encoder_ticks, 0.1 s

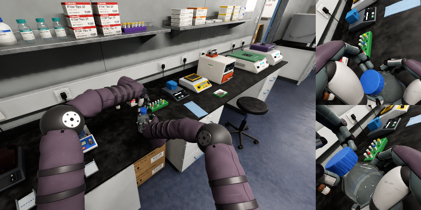R joints -19 65 15 79 28 -39 27, 774 191 91, 51 79 -34, 84 -54 0, 68, tips 15 -1 140, 21 81 141, 4 83 141, -12 85 136, -28 80 121. L joints 6 40 21 76 -41 37 9, 768 184 170, -1 1 -100, -95 31 1, 60, tips 15 -4 140, 24 -80 141, 6 -79 140, -9 -32 70, -23 -32 62. Torso joints 461. Camera 62 11 722, 81 9 -58, 11 -99 0
1830,2783,2216,2951,2369,1607,2351,68,15,-1,140,21,81,141,4,83,141,-12,85,136,-28,80,121,2115,2506,2291,2914,1583,2474,2152,60,15,-4,140,24,-80,141,6,-79,140,-9,-32,70,-23,-32,62,461

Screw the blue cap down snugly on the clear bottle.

1830,2784,2216,2950,2367,1607,2352,54,13,28,138,20,65,138,4,72,139,-13,80,135,-28,77,121,1926,2490,2041,2976,1458,2456,2611,60,15,-4,140,24,-80,141,6,-80,140,-9,-32,70,-22,-32,61,461
